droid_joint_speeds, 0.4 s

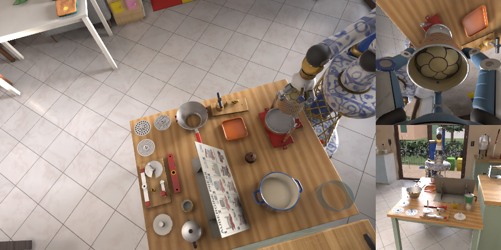R joints 29 12 -3 95 0 74 73, 418 -222 374, -2 0 -100, -26 -97 0, 102, tips 0 -59 147, 51 28 147, -52 29 147. Torso joints 563. Base. Camera 1073 -229 1264, -30 -32 -90, -56 82 -11

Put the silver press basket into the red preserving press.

[0.01, 0.21, -0.03, 0.46, 0.02, -0.66, -0.08, 0.39, 0.000, 0.000, 0.000, 0.000, 0.000, 0.000, 0.000, 0.000, 0.000, 0.000, 0.000, 0.000, 0.000]
